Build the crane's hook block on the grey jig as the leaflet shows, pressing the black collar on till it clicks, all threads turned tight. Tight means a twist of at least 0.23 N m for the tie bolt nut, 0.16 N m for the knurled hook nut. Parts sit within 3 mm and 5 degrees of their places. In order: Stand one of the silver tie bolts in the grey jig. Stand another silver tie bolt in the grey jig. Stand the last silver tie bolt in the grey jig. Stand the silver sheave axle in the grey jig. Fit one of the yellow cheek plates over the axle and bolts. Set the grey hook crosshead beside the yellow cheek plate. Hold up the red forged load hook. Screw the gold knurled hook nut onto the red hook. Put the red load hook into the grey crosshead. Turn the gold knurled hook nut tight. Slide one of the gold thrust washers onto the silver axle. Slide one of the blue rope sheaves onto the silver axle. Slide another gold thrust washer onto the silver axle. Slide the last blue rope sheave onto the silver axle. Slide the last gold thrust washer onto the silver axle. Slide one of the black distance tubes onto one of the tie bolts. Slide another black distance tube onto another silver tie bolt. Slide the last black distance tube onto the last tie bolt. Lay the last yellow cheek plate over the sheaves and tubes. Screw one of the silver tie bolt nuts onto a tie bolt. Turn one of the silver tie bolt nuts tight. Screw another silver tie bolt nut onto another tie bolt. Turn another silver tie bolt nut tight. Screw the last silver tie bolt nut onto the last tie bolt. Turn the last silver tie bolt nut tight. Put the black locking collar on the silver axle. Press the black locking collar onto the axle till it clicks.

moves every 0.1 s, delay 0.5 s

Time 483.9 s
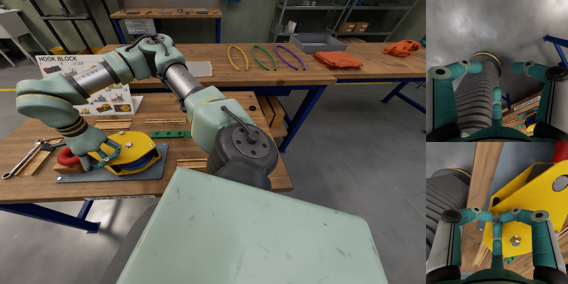C550 R406610315501600500522500598014t500483632i512507632m488508632e461543358 L376579158500600500402500520057t500536638i532482638m468482638e424532108 E427550

R501499499500572500500
R501499499500572500500
R501499500500572500500
R501499500500573500500
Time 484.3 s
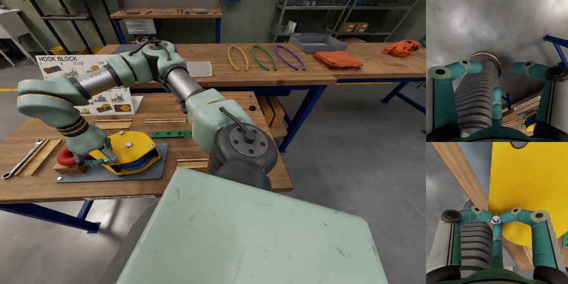C550 R407610315500600500584500554014t500483632i512507632m488508632e461547359 L376579158500600500402500520057t500536638i532482638m468482638e424532108 E427550

R500499500500573500500
R500499500500573500500
R500499500500572500500m511490490
R500499501500572500500
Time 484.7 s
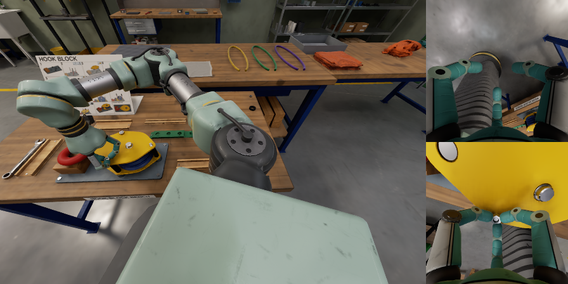C550 R407610314500600500598500479014t500483632i512507632m488508633e461551359 L375579158500600500402500520057t500536638i532482638m468482638e424533108 E427550

R500499501500572500500e497521497
R500499501500572500500
R501499501500573500500
R501499501500573500500
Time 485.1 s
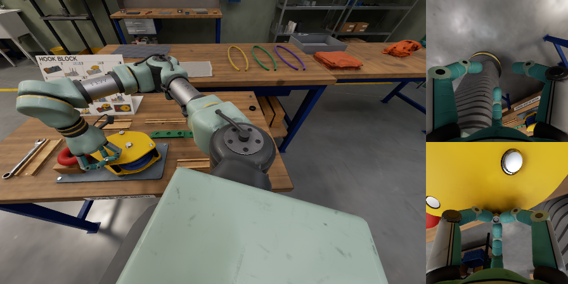C550 R407610314500600500555500416014t500483632i512507632m488508633e461556359 L375579158500600500402500520057t500536638i532482638m468482638e424533108 E427550

R501499501500569500500t500507496i493494495m509493492
R501499501500551500500t500502499i498498499m503497498
Rt500499500i501500500m499500500
Rt500498500i502501500m498501500
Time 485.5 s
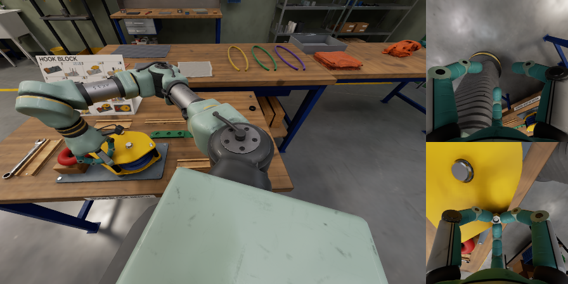C550 R406610314500600500481500402014t500483632i512508632m488507633e460562358 L375579158500600501402500520057t500536638i532482638m468482638e424533109 E427550

Rt500497500i503502500m497502500
Rt500496500i503502500m496502500
Rt500498500
Ri502501500m497501500
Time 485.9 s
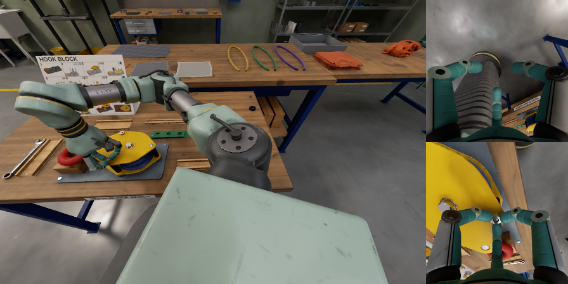C550 R406610314500600500420500441014t500483632i512508632m488507633e460567357 L376580158500600500402500520057t500536638i532482638m468482638e424533108 E427550

R501499500500496500500i502501500
R501499500500478500500
R502499500500456500500
R502499500500437500500
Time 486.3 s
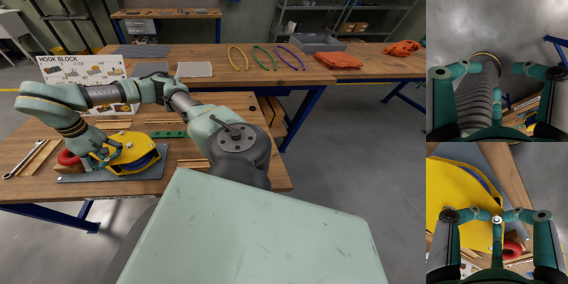C550 R406610314500600500414500449021t500480633i515509632m485509633e460568357 L376580158500600500402500520057t500536638i532482638m468482638e424533108 E427550

R502499500500428500500i501500501
R502499500500426500500
R502499500500425500500
R502499500500425500500
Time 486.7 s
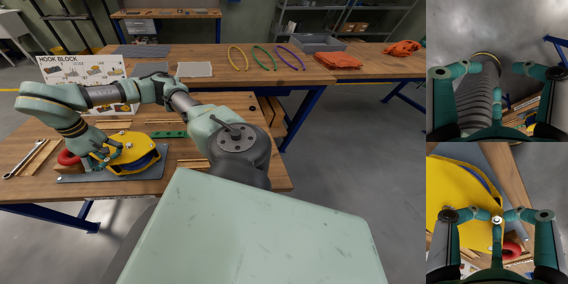C550 R406610314500600500417500445025t500479632i517511632m482510633e459568357 L376580158500600500402500520057t500536638i532482638m468482638e424533108 E427550

R501498501500425500500
R501498501500425500500
R501498501500425500500
R502499501499425500500
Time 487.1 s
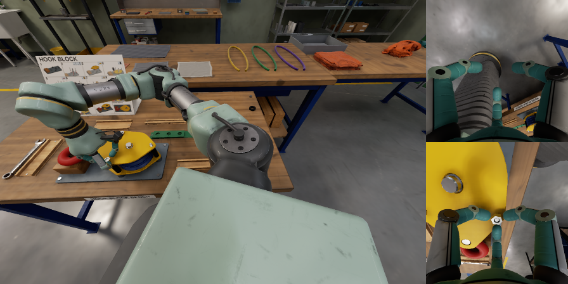C550 R406611314500600500472500404025t500479632i518511633m482510633e460562358 L376580158500600500402500520057t500536638i532482638m468482638e424533108 E427550

R502499501499424500500
R502499501500424500500
R501499501500424500500
R501499500500425500500
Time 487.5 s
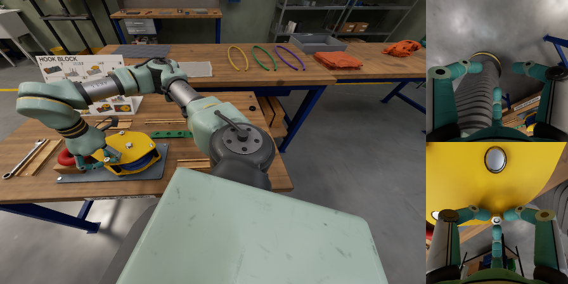C550 R406610314500600500550500414026t500479632i518511633m482510633e461557359 L376580158500600500402500520057t500536638i532482638m468482638e424533108 E427550

R501499500500425500500
R501499500500425500500
R501498501500425500500
R501498501499425500500
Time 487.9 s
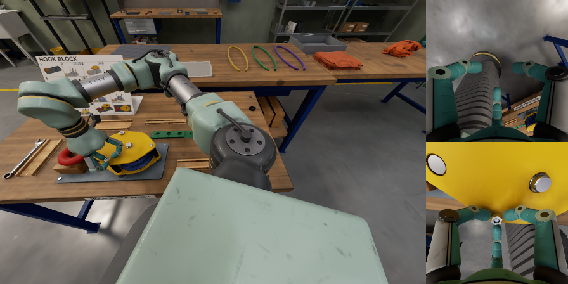C550 R407611314500600500597500478026t500479632i518511633m482510633e461552359 L376580158500600500402500520057t500536638i532482638m468482638e424533108 E427550

R501498501499425500500
R501499500499424500500
R501499500500424500500
R501499500500424500500
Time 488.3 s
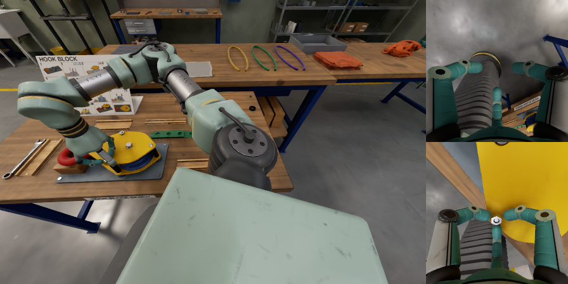C550 R407611314500600500583499555026t500479632i518511633m482510633e461547359 L376580158500600500402500520057t500536638i532482638m468482638e424533108 E427550

R501499500500425500500
R500499500500425500500
R501499500499428500500
R501499500499447500500
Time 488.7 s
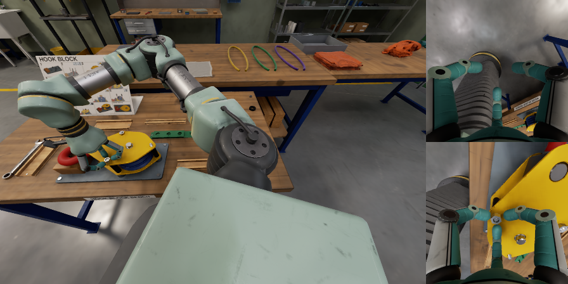C550 R407610315500600500517500598026t500479632i518511633m482510633e461543358 L376580158500600500402500520057t500536638i532482638m468482638e424533108 E427550

R501499501500469500500
hold
hold
hold
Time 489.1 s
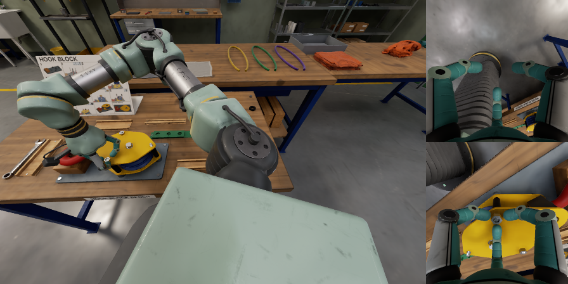C550 R406611315501600500440500580026t500479632i518511633m482510633e461540357 L376580158500600500402500520057t500536638i532482638m468482638e424533108 E427550

hold
R501498500499478500500
R501498499499458500500t500504500i496497500m504498500
R501499499500457500500t500505500i495497500
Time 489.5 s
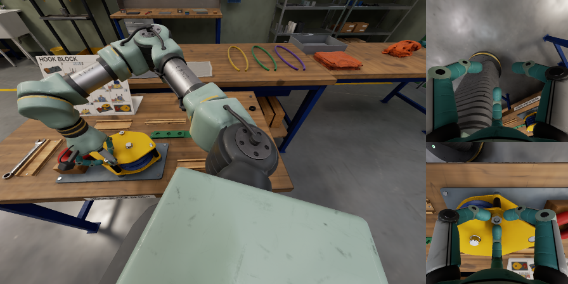C550 R406611315500600500411500545026t500479632i518511633m482510633e461538357 L376580158500600500402500520057t500536638i532482638m468482638e424533108 E427550

Rt500505500m505497500
R502499500t500504500i495497500m505497500
Rt500499500i495497500m505497500
Rt500499500i499499499m501499499
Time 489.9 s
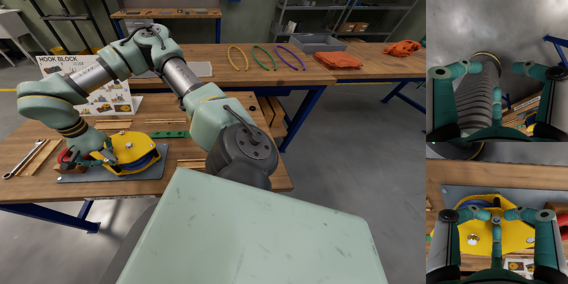C550 R406611315501600500407500536025t500479632i518511633m482510633e461538357 L376580158500600500402500520057t500536638i532482638m468482638e424533108 E427550

Rt500503497i495497495m505497495
R501499500499500500500t500508495i491495492m509495492
R501499500499503500500t500510494i488493490m512493490
R501498500500522501500m511494492 L502498500
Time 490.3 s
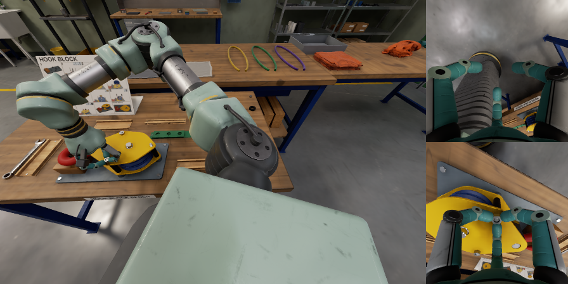C550 R406610314500600501400500505014t500484633i513507634m487507633e461536356 L376580158500600500402500520057t500536638i532482638m468482638e424533108 E427550

R501498501500544501500
R501499501500563500500
R501499501500572500500
R502499501500575500500
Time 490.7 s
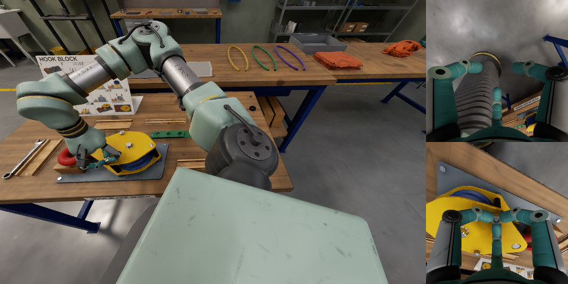C550 R406611314501600500400501505012t500485631i512507632m488506632e461536356 L376580158500600500402500520057t500536638i532482638m468482638e424533108 E427550

R502499501500575500500
R502499501500575500500
R502499500500575500500
R502499500500575500500
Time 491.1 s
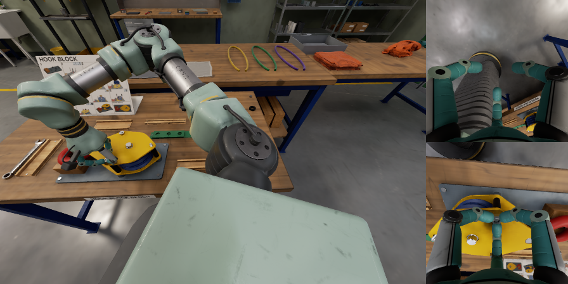C550 R406611314500600500412500548012t500485631i512507632m488507632e461538357 L376579158500600500402500520057t500536638i532482638m468482638e424533108 E427550

R502499500501575500500
R502499500500575500500
R501499500501576500500
R501499500500576500500
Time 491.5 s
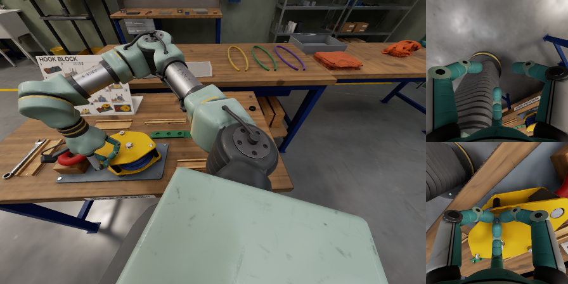C550 R406611315500600500474500597012t500485631i512507632m488507632e461541358 L376579158500600501402500520057t500536638i532482638m468482638e424533108 E427550

R501499500500576500500
R501499500500575500500
R501499500500575500500
R501499500501575500500
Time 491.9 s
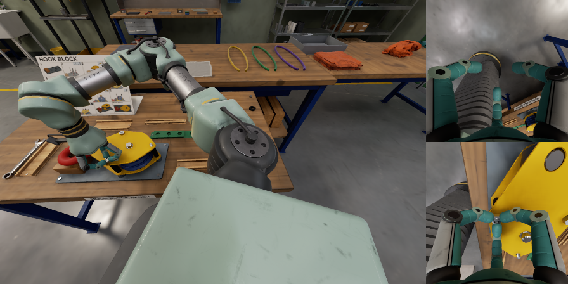C550 R407611314500600500552500586012t500485631i512507632m488507632e461545358 L376579158500600500402500520057t500536638i532482638m468482638e424533108 E427550

R501499500500576500500
R501499500500576500500
R501499500500575500500
R501499500500575500500
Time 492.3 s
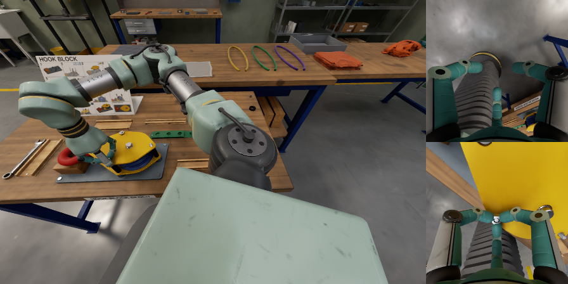C550 R407611314500600500598500521012t500485631i512507632m488507632e461549359 L376579158500600500402500520057t500536638i532482638m468482638e424533108 E427550

R501499500500575500500
R501499500500575500500
R501499500500575500500
R501499500500575500500
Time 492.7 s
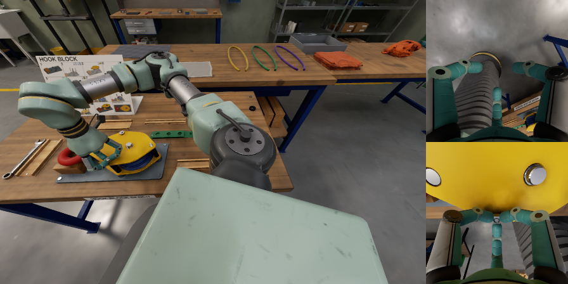C550 R407611314500600500582500443012t500485631i512507632m488507632e461553359 L376579158500600500402500520057t500536638i532482638m468482638e424533108 E427550

R501499500500576500500
R501499501500576500500
R501499501500572500500t500506497i491495494m508494494e496522495
R501499501500553500500t500502499i497498498m503498498
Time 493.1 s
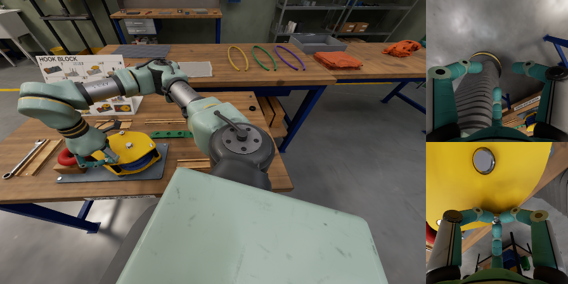C550 R406611314500600500516500401012t500485631i512507632m488507632e461558359 L376579158500600500402500520057t500536638i532482638m468482638e424533108 E427550

Rt500499500i501500500m499500500
Rt500498500i502501500m498501500
Rt500497500i502502500m497502500
Rt500496500i503502500m496502500
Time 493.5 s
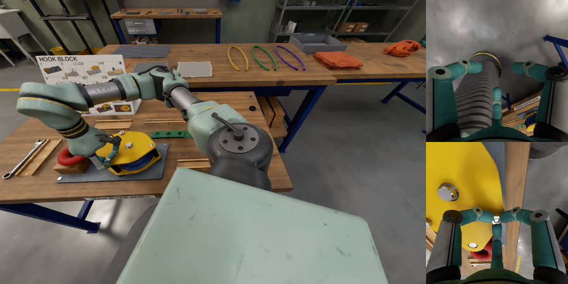C550 R406611314500600500439500421012t500485631i512507632m488507632e460564358 L376579158500600500402500520057t500536638i532482638m468482638e424533108 E427550

Rt500496500i504503500m496502500
hold
hold
hold
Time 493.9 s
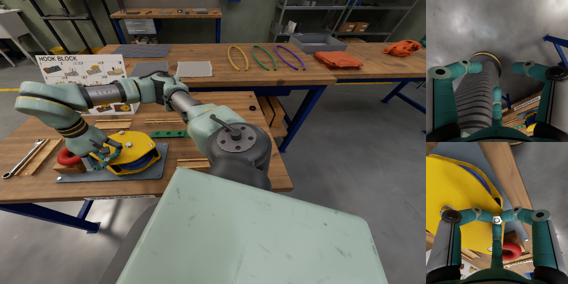C550 R406610314500600500415500448016t500483632i514507633m487508632e460567357 L376579158500600500402500520057t500536638i532482638m468482638e424532108 E427550

R501498500500497500500t500500501
R501498500500478500500
R501498500500456500500
R501499500500437500500
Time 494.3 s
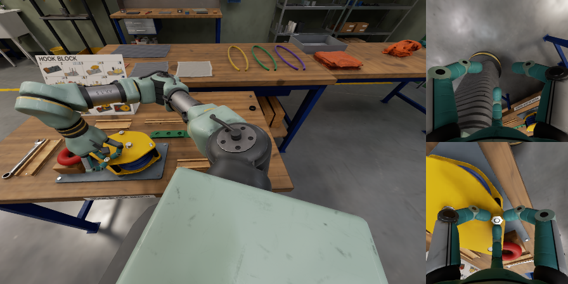C550 R406611314500600500415500448025t500479632i518510632m483510632e460567357 L376579158500600500402500520057t500536638i532482638m468482638e424532108 E427550

R502499500500429500500
R502499500500426500500
R502499500500425500500
R502499500500424500500
R502499500499424500500
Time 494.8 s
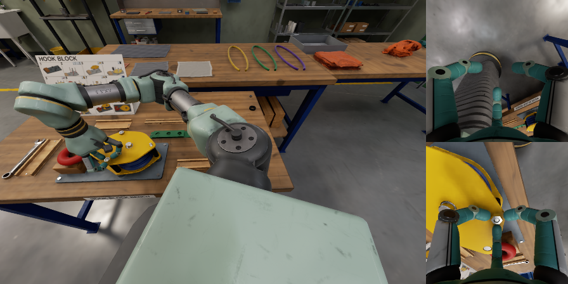C550 R406610314500600500425500434025t500479633i518511633m483510632e460566357 L376579158500600500402500520057t500536638i532482638m468482638e424532108 E427550

R502498500499425500500
R502498501500425500500
R501499501500425500500
R501499501500425500500
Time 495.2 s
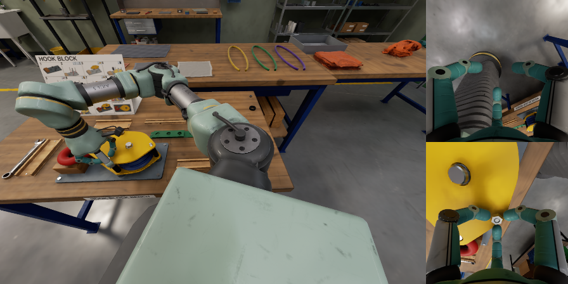C550 R406610314500600501493501400025t500479633i518511633m483510632e460560358 L376579158500600500402500520057t500536638i532482638m468482638e424532108 E427550

R501499501500425500500
R501499501500425500500
R501499501500424500500
R501498501500424500500
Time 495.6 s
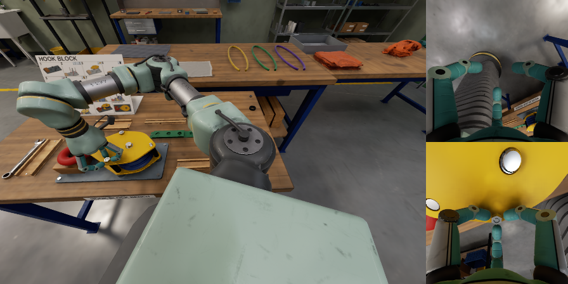C550 R407610314500600500568500427025t500479633i518511633m483510632e461555359 L376579158500600500402500520057t500536638i532482638m468482638e424532108 E427550

R501498500499424500500
R501498500499425500500
R501499500499425500500
R501499501500425500500
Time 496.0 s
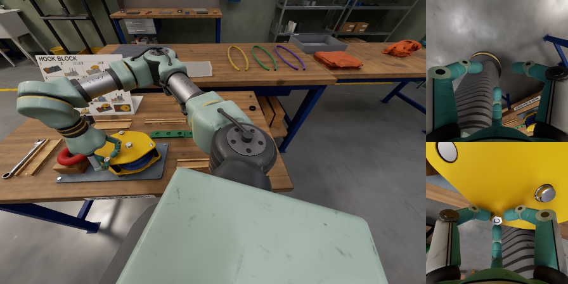C550 R407610314501600500600499499025t500479633i518511633m483510632e461550359 L376579158500600500402500520057t500536638i532482638m468482638e424532108 E427550

R501499501500425501500
R501499500500424501500
R501499500500424500500
R501499500500424500500
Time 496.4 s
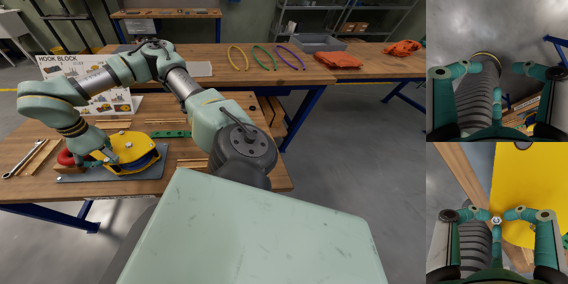C550 R406610314501600500569500572025t500479633i518511633m483510632e461546358 L376579158500600500402500520057t500536638i532482638m468482638e424532108 E427550

R500499500500425500500
R501499500500429500500
R501499500500447500500
hold
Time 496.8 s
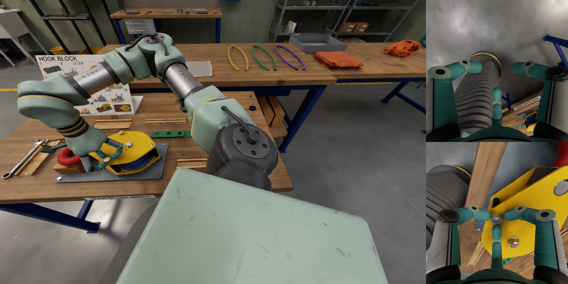C550 R406610315500600500496500600025t500479633i518511633m483510632e461542358 L376579158500600500402500520057t500536638i532482638m468482638e424532108 E427550

hold
hold
hold
hold
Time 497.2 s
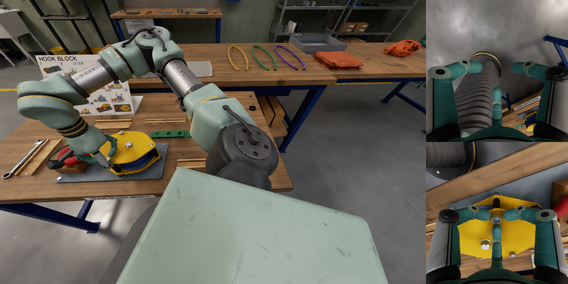C550 R406610314500600500425500566025t500479633i518511633m483510632e461539357 L376579158500600500402500520057t500536638i532482638m468482638e424532108 E427550

R501498500500498500500t500505500i496497500m504498501
R501498500500500500500
R501498500500519500500t500505500i496497500m504498500
R502499501500543500500t500504500i495498500m505497500
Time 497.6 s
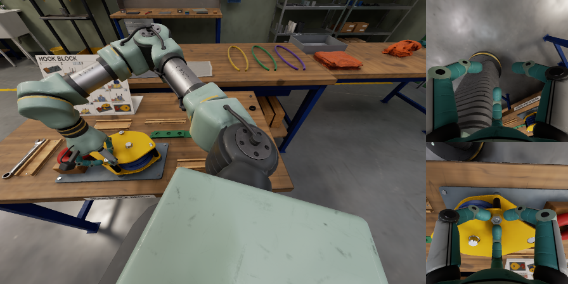C550 R406610314500600500410500543025t500479633i518511633m483510632e461538357 L376579158500600500402500520057t500536638i532482638m468482638e424532108 E427550

R502499501500562500500t500499500i495498500m505497500
R502500501500572500500t500500499i499500499m501499499
R501500501500575500500t500504497i495498496m504497496
R501500501500576500500t500508495i491495493m509495492
R502499500500576500500t500510494i488494491m512493491
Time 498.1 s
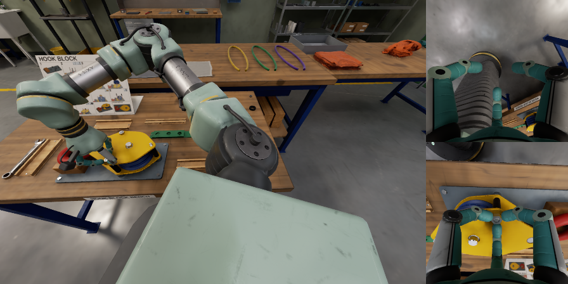C550 R406610314500600500411500545017t500484633i515508633m486508633e461538357 L376579158500600500402500520057t500536638i532482638m468482638e424532108 E427550

R502498500500576501500
R502498500500576501500
R502498500500575500500t500508495i490493492
R502499500500575500500
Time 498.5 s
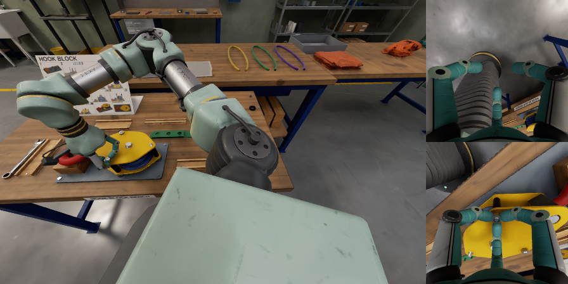C550 R406610315500600500461500592014t500484633i513507632m488507633e461541357 L376579158500600500402500520057t500536638i532482638m468482638e424532108 E427550

R501499500500576500500
R501499500500576500500
R501499500500576500500
R501499500500576500500
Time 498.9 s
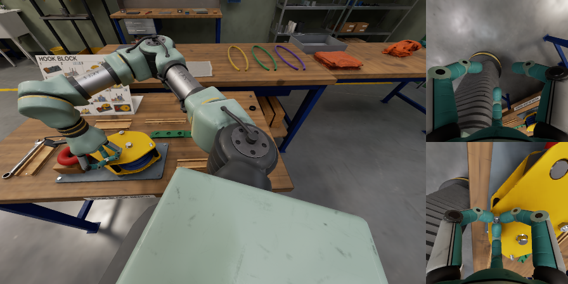C550 R407610315500600500541500591012t500486632i511507632m488506632e461544358 L376579158500600500402500520057t500536638i532482638m468482638e424532108 E427550

R501498500500576500500
R501498500500576500500
R501498500500576500500i491492492m512495491
R501498500500576500500
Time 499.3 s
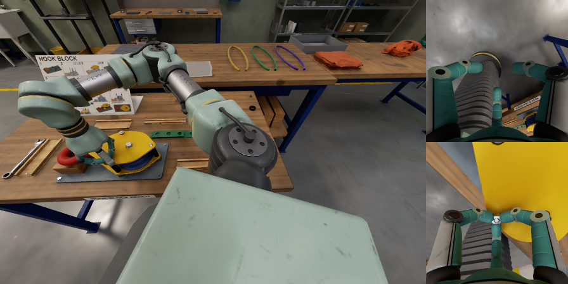C550 R407610314500600500594500533012t500486632i512507632m488506632e461548359 L376579158500600500402500520057t500536638i532482638m468482638e424532108 E427550

R501499500500576500500
R501499500500576500500
R501499500500575500500
R501498500500575500500
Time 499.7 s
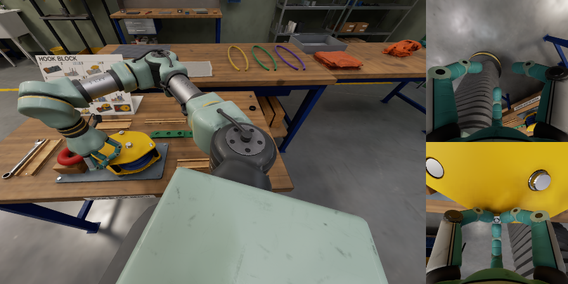C550 R407610314500600500589500454012t500486632i512507632m488506632e461553359 L376579158500600500402500520057t500536638i532482638m468482638e424532108 E427550

R501498500500576500500
R500498501500576500500
R501498501500572500500t500506496i493494494m510496493
R501499501500553500500t500502499i497498498m503498498
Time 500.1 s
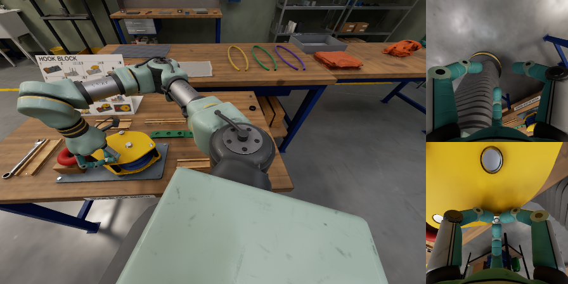C550 R407610314500600500527500404012t500486632i512507632m488506632e461558359 L376579158500600500402500520057t500536638i532482638m468482638e424532108 E427550

R501499500500531500500t500499500i500501500m499500500
R501499500t500498500i502501500m498501500
Rt500497500i503502500m497501500
Rt500496500i503502500m496502500
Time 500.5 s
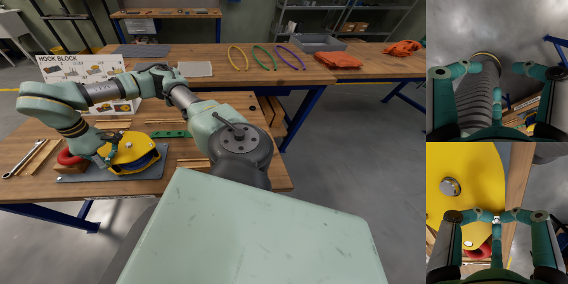C550 R406610314500600500448500414012t500485632i512507632m488506632e460563358 L376579158500600500402500520057t500536638i532482638m468482638e424532108 E427550

Rt500496500i504503500m495503500
hold
hold
hold
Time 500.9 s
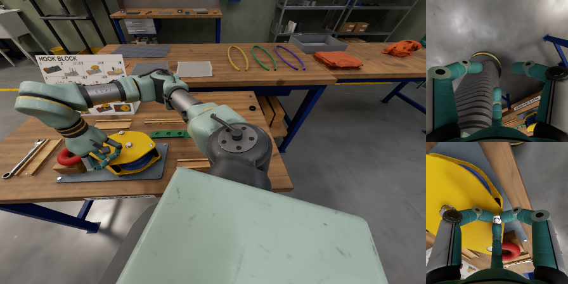C550 R406610314500600500416500446015t500484633i513507632m487507632e460566357 L376579158500600500402500520057t500536638i532482638m468482638e424532108 E427550

R501499500500496500500
R501499500500477500500
R502498500500455500500
R502498501500437500500
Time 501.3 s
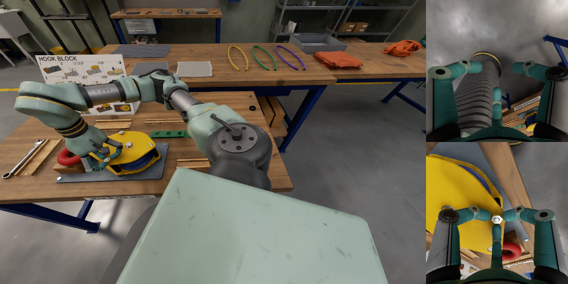C550 R406610314500600500415500447024t500480633i517510632m482510632e460566357 L376579158500600500402500520057t500536638i532482638m468482638e424532108 E427550

R502498500500429500500
R502499500500426500500
R502499500500425500500
R502499500500425500500
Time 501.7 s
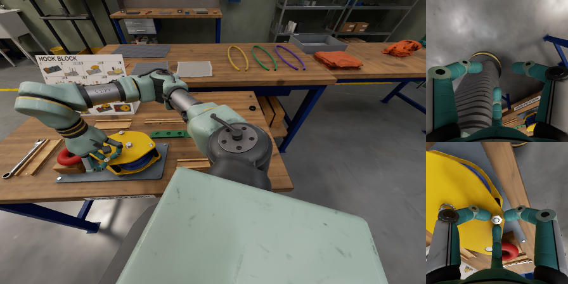C550 R406611314500600500421500438026t500479632i518511632m481510632e460566357 L376579158500600500402500520057t500536638i532482638m468482638e424532108 E427550

R501499500499425500500
R501499500499425500500
R501499501500425500500
R502498501500425500500
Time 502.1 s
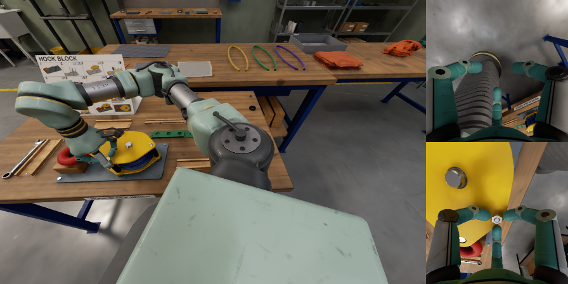C550 R406610314500600500484500401026t500479632i518511632m481510632e460560358 L376579158500600500402500520057t500536638i532482638m468482638e424532108 E427550

R502498501500425500500
R502499501500425500500
R501499501500424500500
R501499501500424500500
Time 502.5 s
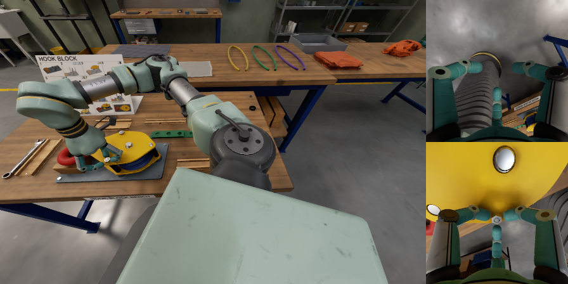C550 R406610314500600500561500421026t500479632i518511632m481510632e461555359 L376579158500600500402500520057t500536638i532482638m468482638e424532108 E427550

R501499500499424500500
R501499501499425500500
R501499501499425500500
R501498501500425500500
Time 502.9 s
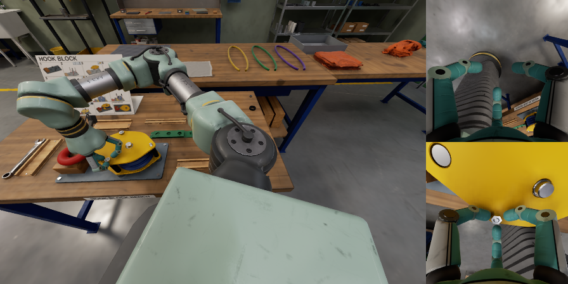C550 R407610314500600500599500489026t500479632i518511632m481510632e461550359 L376579158500600500402500520057t500536638i532482638m468482638e424532108 E427550

R501498500500425501500
R501499500500424500500
R501499500500424500500
R501499500500424500500
